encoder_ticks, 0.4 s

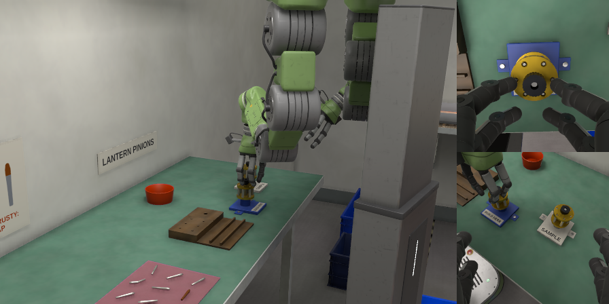R joints 66 -62 92 69 107 -147 45, 321 -317 1017, 52 53 -68, 76 -64 8, 126, tips 18 -74 147, 18 74 147, -18 74 147, -18 -74 147. L joints -45 -7 43 70 50 -135 -164, 375 -93 900, 0 0 -100, 19 -98 0, 35, tips 18 26 147, 18 -25 147, -18 -20 146, -18 19 146. Torso joints 793. Base. Camera -466 1146 1407, 58 -77 -27, -79 -61 2
2802,1342,3096,2838,3268,372,2563,126,18,-74,147,18,74,147,-18,74,147,-18,-74,147,1540,1971,2543,2843,2622,510,186,35,18,26,147,18,-25,147,-18,-20,146,-18,19,146,793,0,0,2048

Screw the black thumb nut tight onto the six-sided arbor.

2802,1343,3096,2838,3268,372,2563,126,18,-74,147,18,74,147,-18,74,147,-18,-74,147,1535,1972,2589,2774,2599,544,522,34,18,25,146,18,-25,147,-18,-23,146,-18,24,146,793,0,0,2048
